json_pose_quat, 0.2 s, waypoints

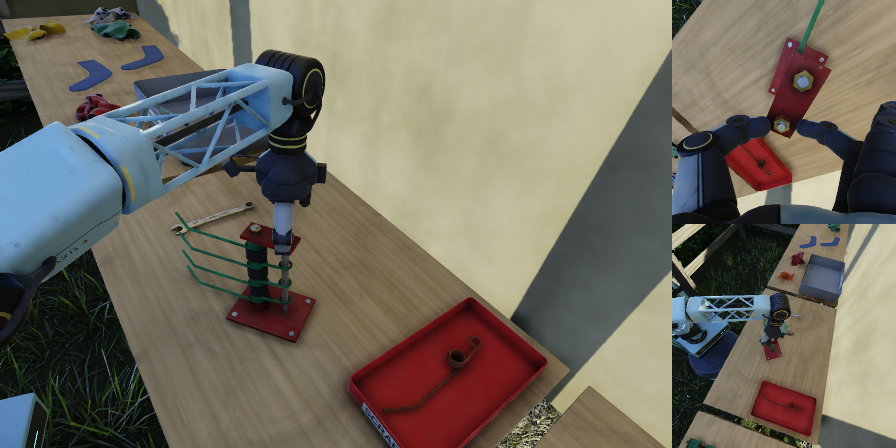R 665 236 224, -4 -11 -99, 31 94 -11, 31, tips 0 -29 158, 30 122 159, 0 26 159, -30 121 160. Base. Camera 534 -294 716, 30 71 -64, 94 -33 9
{"arm": {"position": [0.665, 0.236, 0.224], "rotation": [0.011, -0.159, -0.986, 0.055], "gripper": 0.031, "thumb": [0.000, -0.029, 0.158], "index": [0.030, 0.122, 0.159], "middle": [0.000, 0.026, 0.159], "ring": [-0.030, 0.121, 0.160]}, "base": [0.000, 0.000, 0.000]}

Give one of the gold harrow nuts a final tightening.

{"arm": {"position": [0.665, 0.236, 0.223], "rotation": [0.012, -0.160, -0.985, 0.056], "gripper": 0.024, "thumb": [0.000, -0.024, 0.159], "index": [0.030, 0.125, 0.157], "middle": [0.000, 0.022, 0.160], "ring": [-0.030, 0.125, 0.157]}}
